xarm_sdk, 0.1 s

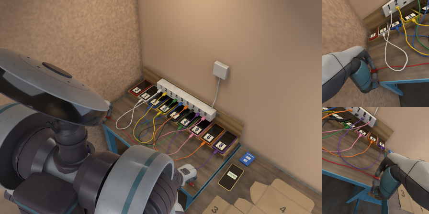R 371 -204 31, 5 -2 -100, 89 -46 5, 5, tips 25 40 134, 26 76 136, 9 55 93. L 563 348 31, 5 0 -100, -100 -4 -5, 5, tips 24 -40 133, 27 -77 135, 9 -54 93. Base. Camera -217 -361 1177, 62 29 -72, 41 -91 -1
right.set_servo_cartesian([370.8, -203.9, 30.7, 177.0, -0.1, 62.7])
right.set_gripper_position(33)
right.move_thumb(24.8, 40.3, 133.8)
right.move_index(26.4, 76.0, 135.5)
right.move_middle(8.8, 54.5, 92.8)
left.set_servo_cartesian([563.5, 348.0, 31.3, -177.2, 0.1, -87.6])
left.set_gripper_position(39)
left.move_thumb(24.0, -39.8, 133.2)
left.move_index(26.6, -76.8, 134.9)
left.move_middle(8.7, -54.5, 93.4)
base.move(0.0, 0.0, 0.0)

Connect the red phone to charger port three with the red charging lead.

right.set_servo_cartesian([374.5, -207.0, 27.8, 176.9, 0.0, 63.5])
right.set_gripper_position(34)
right.move_thumb(24.8, 40.4, 133.8)
right.move_index(26.1, 75.9, 135.5)
right.move_middle(8.0, 54.5, 92.4)
left.set_servo_cartesian([567.4, 347.6, 28.2, -177.2, 0.1, -88.3])
left.set_gripper_position(38)
left.move_thumb(23.8, -39.6, 133.1)
left.move_index(26.5, -76.8, 134.9)
left.move_middle(8.7, -54.4, 93.4)
